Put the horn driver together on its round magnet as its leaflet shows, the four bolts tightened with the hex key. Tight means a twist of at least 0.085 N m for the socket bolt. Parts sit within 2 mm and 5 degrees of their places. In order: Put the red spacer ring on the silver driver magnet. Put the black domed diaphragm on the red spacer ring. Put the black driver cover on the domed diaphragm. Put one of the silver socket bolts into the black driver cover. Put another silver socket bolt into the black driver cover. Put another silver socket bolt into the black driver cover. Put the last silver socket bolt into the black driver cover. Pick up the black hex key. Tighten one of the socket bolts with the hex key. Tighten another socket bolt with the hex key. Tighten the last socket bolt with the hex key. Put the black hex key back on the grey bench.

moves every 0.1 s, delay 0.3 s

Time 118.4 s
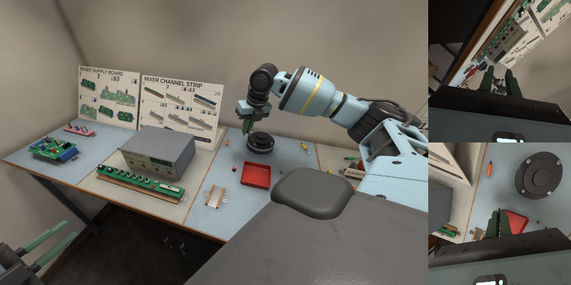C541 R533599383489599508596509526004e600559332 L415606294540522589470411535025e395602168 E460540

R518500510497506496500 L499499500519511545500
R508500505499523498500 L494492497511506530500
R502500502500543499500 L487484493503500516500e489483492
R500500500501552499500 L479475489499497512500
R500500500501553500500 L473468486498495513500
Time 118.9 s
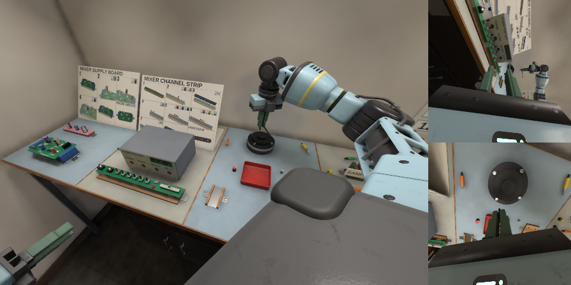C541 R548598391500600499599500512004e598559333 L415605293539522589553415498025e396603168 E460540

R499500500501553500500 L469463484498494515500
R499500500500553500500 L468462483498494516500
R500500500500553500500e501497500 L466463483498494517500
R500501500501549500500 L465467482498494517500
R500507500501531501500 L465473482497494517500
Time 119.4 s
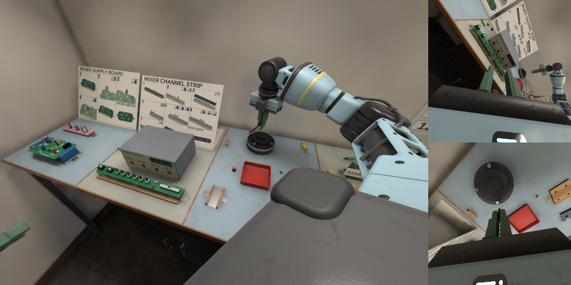C541 R548599392500600500566500425004e597560334 L402589287524533591574433504025e388590162 E460540

R500514500 L465478481497494517500
R501516500 L465485481498494517500
R500513499500500500500 L465490481498494518500
R500507499 L465495481497494518500
R500502500 L466498482497494517500
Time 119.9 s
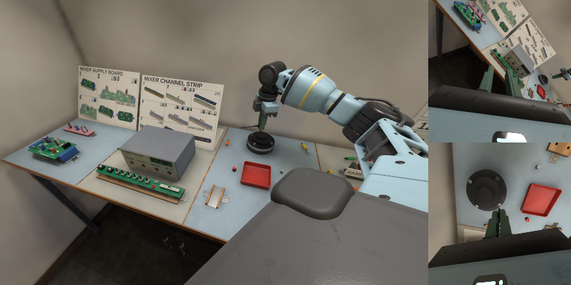C541 R548602392499600500514500401004e598560333 L383573276501541591590460517025e384575154 E460540

L469499483498494515500
L473500485499495513500
L479500489499496510500
L486500493499497507500
L493499497499499504500
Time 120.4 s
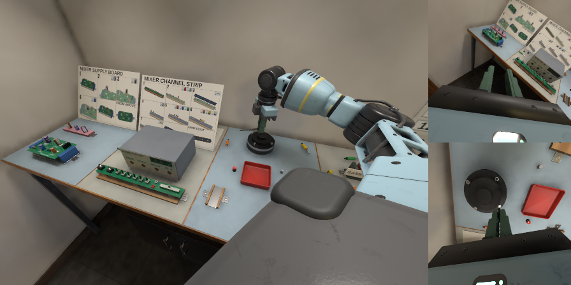C541 R548605391499600500514500401004e599561333 L366571267480542588596488527025e386565144 E460540

L498500499
hold
hold
R496509500
R492518500
R491520501
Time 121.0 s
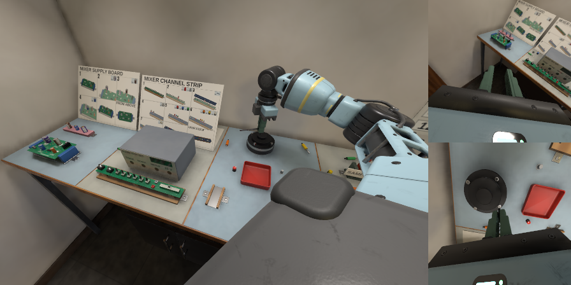C541 R548605391499600500514500401004e599561333 L360571264472541587595500531025e387562141 E460540

R493515501
R496509500
hold
hold
hold
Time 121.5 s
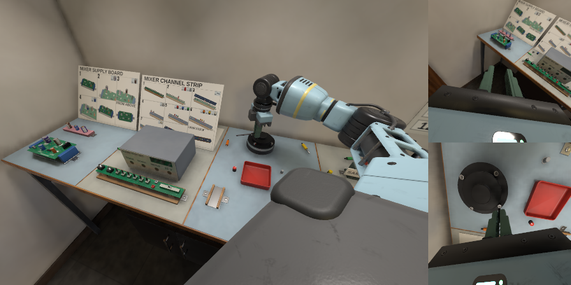C541 R545612392499600500514500401004e597563333 L360571264472541587595500531025e387562141 E460540

R500500500500480500500
R501500499499459500500
R501500499499452499500
R500500500500452500500
R500500500500451500500
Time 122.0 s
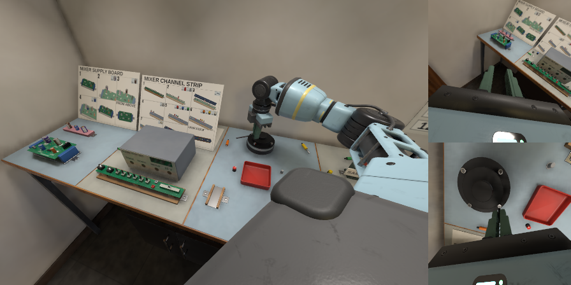C541 R545613392499600500535500406004e596564334 L360571264472541587595500531025e387562141 E460540

R501500499500451500500
R501500499499451500500
R501501500499451500500
R501501500499451500500
R501500500500454500500e501496500
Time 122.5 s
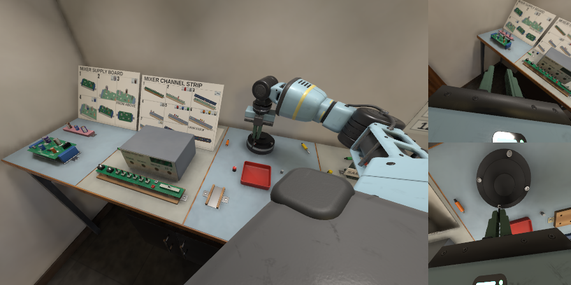C541 R545613391500600500596500471004e597564333 L360571264472541587595500531025e387562141 E460540

R500500500500472500500
hold
R500501500
R500500500500500500500
hold
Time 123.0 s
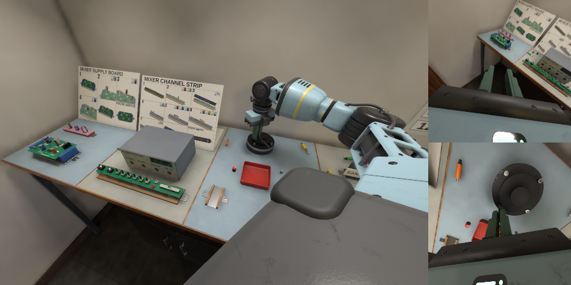C541 R545614392500600500592500540004e597563334 L359571264472541587595500531025e387562141 E460540

R501503500
R501506501
R501506501
R500504500
R500502500
hold
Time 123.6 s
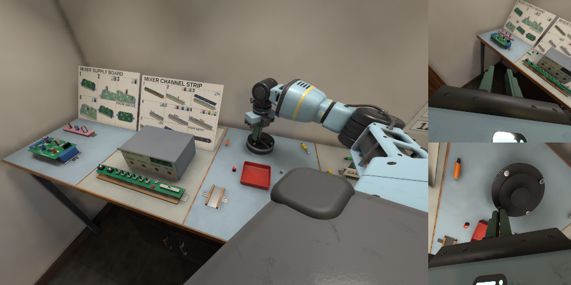C541 R545616392500600499591500541004e597563334 L359572264472541587595500531025e387562141 E460540

hold
R499502500
R499503499
R500503499
R500501500
hold
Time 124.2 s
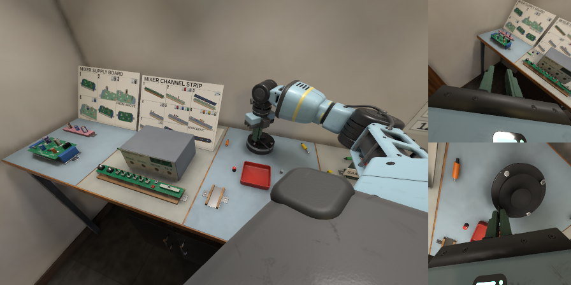C541 R545617392500600500591500541004e596564334 L359572264472541587595500531025e387562141 E460540

hold
hold
R500501500
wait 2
R500499500
R499498500500502500500
R499498501500512500500
R500499500500521500500
R500502500500516500500
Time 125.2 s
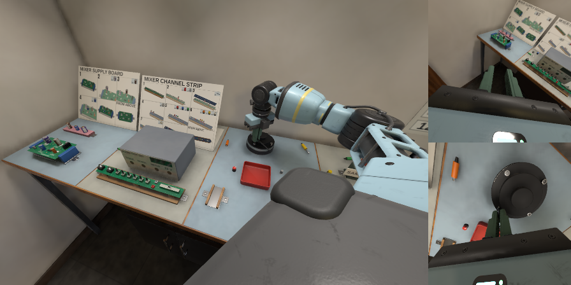C541 R545618391500600500591500541004e597564333 L359572264472541587595500531025e387562141 E460540

R500503500
R500503500500501500500
hold
hold
R500500500
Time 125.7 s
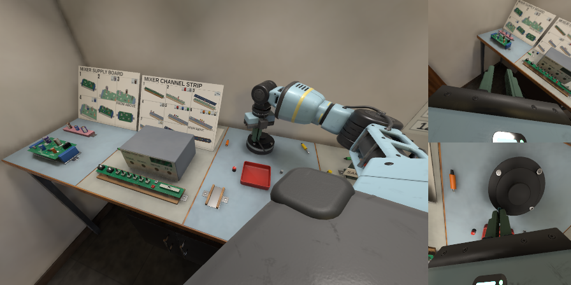C541 R545617392500600499598500520004e596564334 L359571264472541587595500531025e387562141 E460540

R501499500
R501498500
hold
R500502500
R500504500
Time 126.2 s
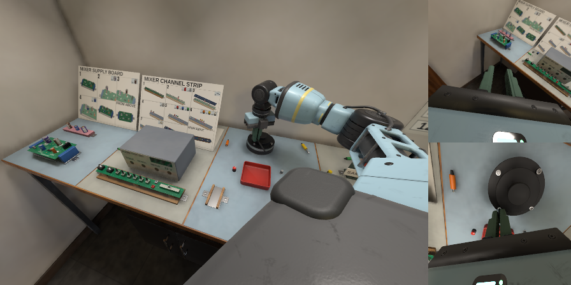C541 R545617392500600499598500520004e596564333 L359572264472541587595500531025e387562141 E460540

R500503500
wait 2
R500499500
R500498500
R500498500500503500500
R500499500500505500500
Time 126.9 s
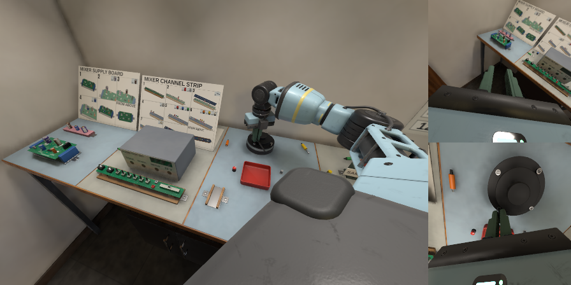C541 R545618392500600499598500520004e596565334 L359572264472541587595500531025e387562141 E460540

R500502500500504500500
R500504500
hold
hold
R500500500
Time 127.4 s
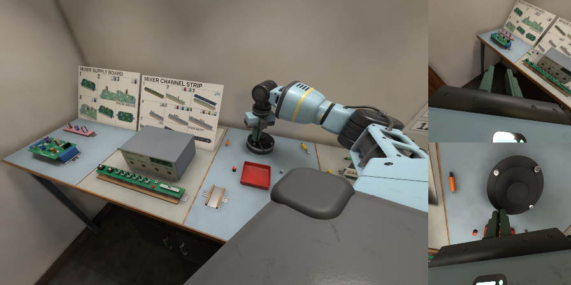C541 R545617392500600499599500515004e597564333 L359572264472541587595500531025e387562141 E460540

R500498500500499500500
R500498500500493500500
R500499500500488500500
R500501500500491500500
R500503500
R500503500
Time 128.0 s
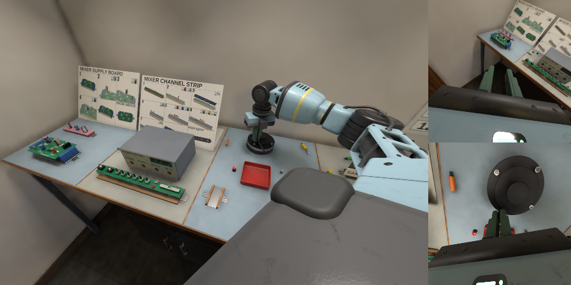C541 R545617391500600499598500519004e597564333 L359572264472541587595500531025e387562141 E460540

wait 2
R500500500
R500498500500502500500
R500498500500512500500
R500499500500520500500
R500502500500515500500
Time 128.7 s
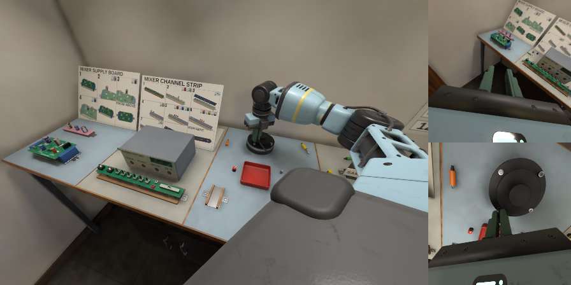C541 R545618391500600500596500527004e597565333 L359572264472541587595500531025e387562141 E460540

R500503500
hold
R500502500
hold
hold
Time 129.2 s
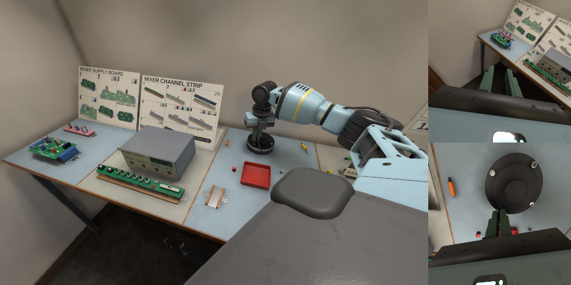C541 R545618391500600499600500506004e597565333 L359572264472541587595500531025e387562141 E460540

R500500500
R500498500500497500500
R500498500500484500500
R500499500500472500500
R500502500500478500500
R500503500
R501503500
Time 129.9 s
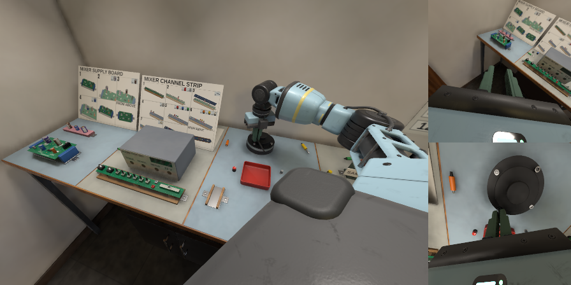C541 R545617391500600500598500522004e597565333 L359572264472541587595500531025e387562141 E460540

hold
hold
hold
R499500500500522500500e500496501
R499500500500545500500
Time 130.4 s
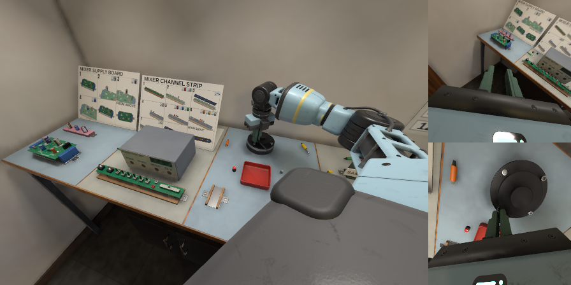C541 R545618391500600500594500535004e597565333 L359572264472541587595500531025e387562141 E460540

R499500500500552500500
R499500500500552500500
R499500500501553500500
R499500500501553500500
R500500500500553500500
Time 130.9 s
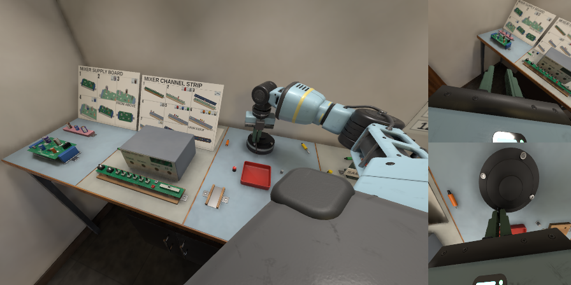C541 R545618391500600499596500473004e597564333 L360571264472541587595500531025e387562141 E460540

R500500500500553500500
R500500500500553500500
R500500500500553500500
R500500500500553500500e500499500
R501500500500553500500
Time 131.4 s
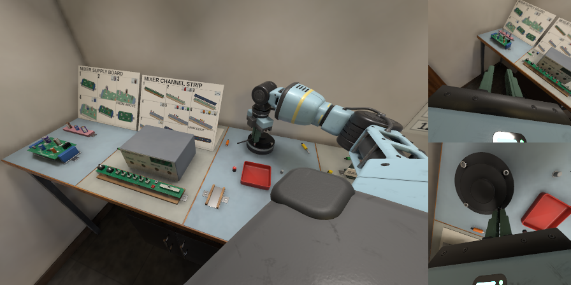C541 R545618392499600500538500408004e596565333 L360571264472541587595500531025e387562141 E460540

R501500500500553500500
R501500500500553500500
R501500499500553500500
R501500499500553500500
R501500499500553500500
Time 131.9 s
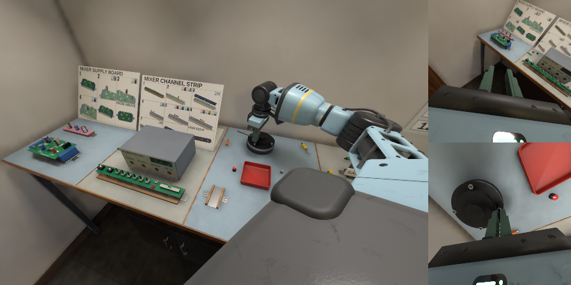C541 R545618392499600500442500418004e596566333 L360571264472541587595500531025e387562141 E460540

R501500499500553500500e500499500
R501500499500553500500
R501500498500553500500
R501500498500553500500
R500500498500553500500
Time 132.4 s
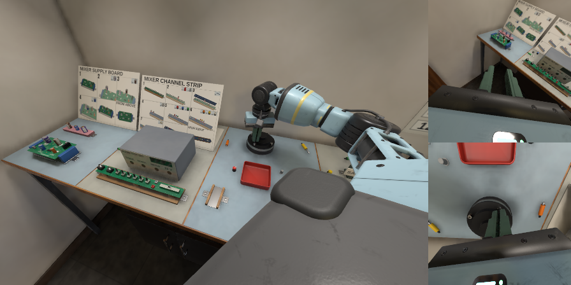C541 R545618392500600501400500505004e596567333 L360571264472541587595500531025e387562141 E460540

R500500498500553500500
R500500498500553500500e501500499
R500500498500552501500
R500500498501552500500
R499500498501553500500
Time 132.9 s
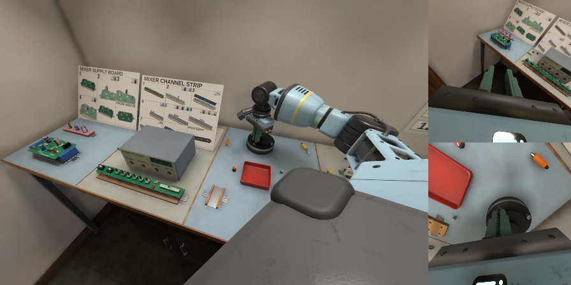C541 R546618392501600501460500592004e596568333 L360571264472541587595500531025e387562141 E460540

R499500498500550500500
R499500499500531501500
R500500499500510500500
hold
R500500500499500500500
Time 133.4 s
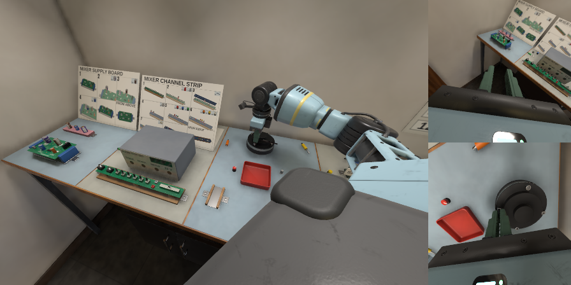C541 R546618391501600500550500587004e596569333 L360571264472541587595500531025e387562141 E460540

hold
hold
R500497499
R500494499500496500500
R500494500500477500500
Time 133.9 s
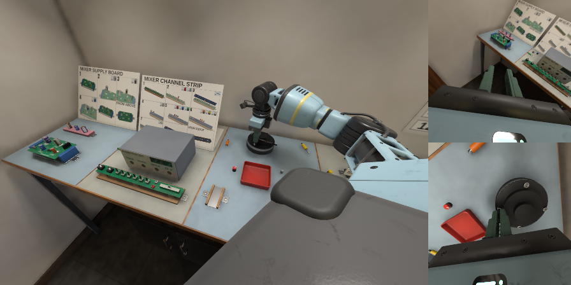C541 R546618392501600499553500585004e596569333 L360571264472541587595500531025e387562141 E460540

R500498501500458500500e501494501
R500500501499448500500
R500500501499447500500
R500500501499447500500
R500500501499447500500
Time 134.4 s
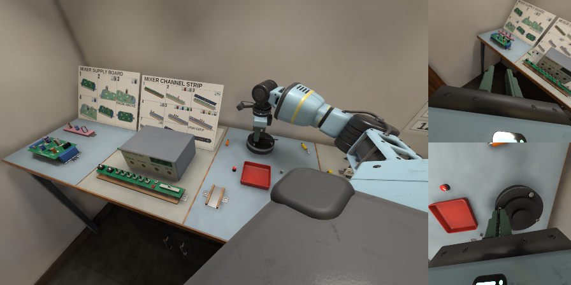C541 R546617392501600500513500599004e596568333 L360571264472541587595500531025e387562141 E460540

R499500501499446500500
R499501500500446500500
R499501500500446500500
R499500500499446500500
R499500500499446500500
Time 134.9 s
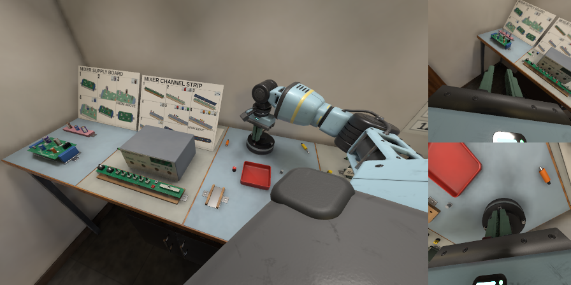C541 R546617392500600500429500571004e596567333 L360571264472541587595500531025e387562141 E460540

R500500500499447500500e501495501
R500500500499446499500
R499499500500446500500
R499500500500447500500
R500500500499446500500
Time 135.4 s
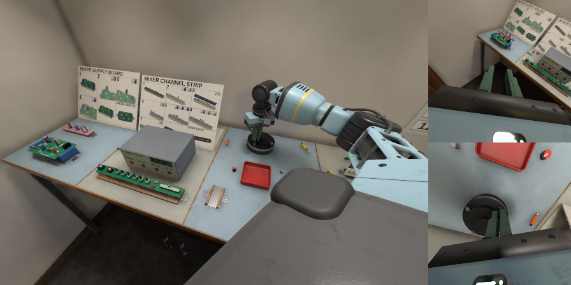C541 R545617392500600500406500467004e596566333 L360571264472541587595500531025e387562141 E460540

R499500499499446500500
R499500499500447500500
R500500499500446500500
R501500499499446500500
R501500499499446500500e501496500
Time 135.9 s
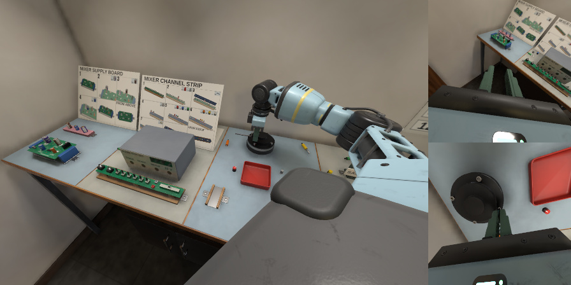C541 R545617392499600500479500402004e596566333 L360571264472541587595500531025e387562141 E460540

R500501499500446500500
R500500500500447500500
R501500499499447499500
R501500500499446500500
R500501500500450500500
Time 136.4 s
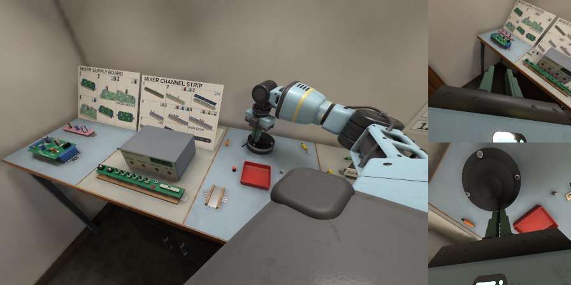C541 R545617391499600500572500431004e597565333 L360571264472541587595500531025e387562141 E460540

R500502500500469500500
R501503500500489500500
R500503500
hold
hold
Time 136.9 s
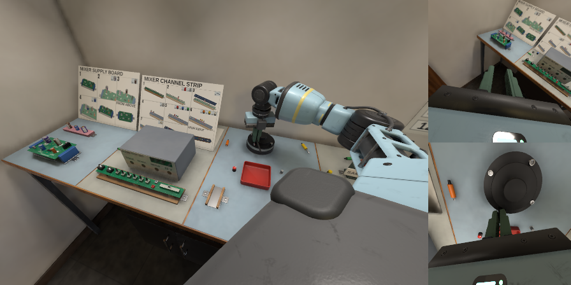C541 R545618391500600500600500502004e597565333 L360571264472541587595500531025e387562141 E460540

hold
R500500500500522500500
R499500500500545500500
R499500500500553500500e500498500
R499500500501554500500
R500500500501553500500
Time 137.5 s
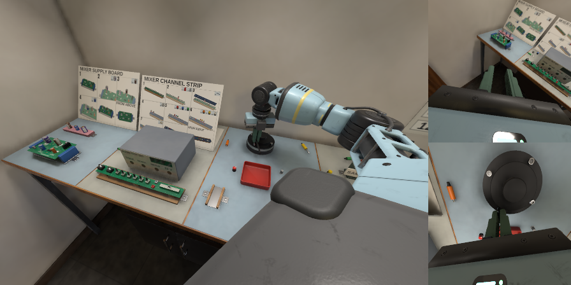C541 R545618391500600500599500489004e597565333 L360571264472541587595500531025e387562141 E460540

R500500500500553500500
R500500500500553500500
R500500500500554500500
R500500500500554500500
R501500500500554500500
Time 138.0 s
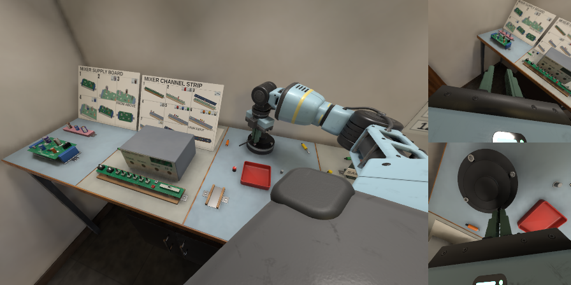C541 R545618392499600500544500410004e596565333 L360571264472541587595500531025e387562141 E460540

R501500500500554500500e501500499
R501500500500554500500
R501500500500553500500
R501500499500553500500
R501500499500554500500
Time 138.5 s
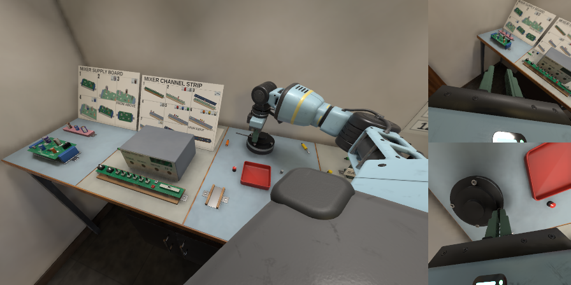C541 R545618392499600500446500416004e596566333 L360571264472541587595500531025e387562141 E460540

R501500499500554500500e501498500
R501500499500554500500
R501500498500553500500
R501500498500554500500
R500500498500553500500
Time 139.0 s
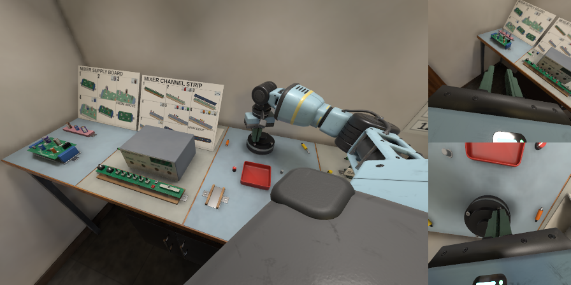C541 R545618392500600501400500502004e596567333 L360571264472541587595500531025e387562141 E460540

R500500498500554500500
R500500498500553500500
R500500498501554500500
R500500498501554500500e501500499
R499500498500554500500
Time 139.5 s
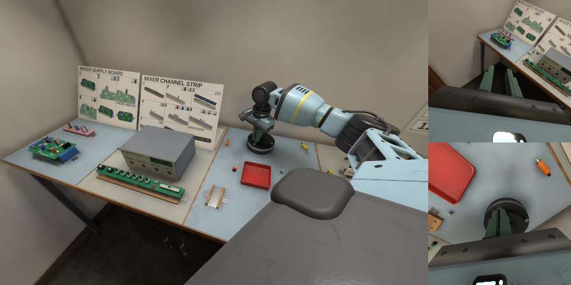C541 R546618392500600500449500586004e596568333 L360571264472541587595500531025e387562141 E460540

R499500499500550500500
R499500499500531500500
R500500499500511501500
hold
hold
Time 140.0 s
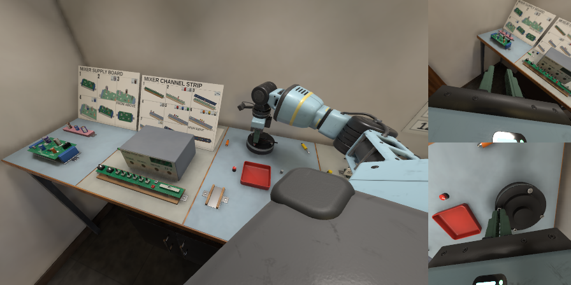C541 R546619392501600500545500589004e595569333 L360571264472541587595500531025e387562141 E460540

R500497500
R500494500500496500500
R500495500500477500500
R501498501500457500500
R500500501499448500500e500495501
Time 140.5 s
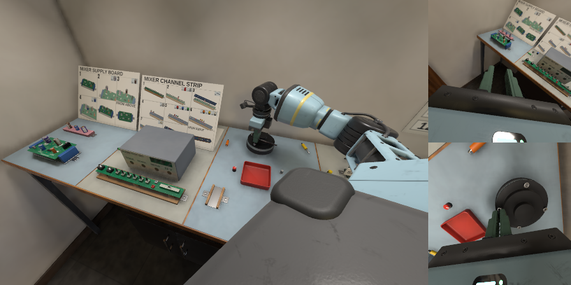C541 R546619391500600500553500585004e596569333 L360571264472541587595500531025e387562141 E460540

R500500502499446500500
R500500502500446500500
R499501501500447500500
R499500500499446499500
R499500500499446499500
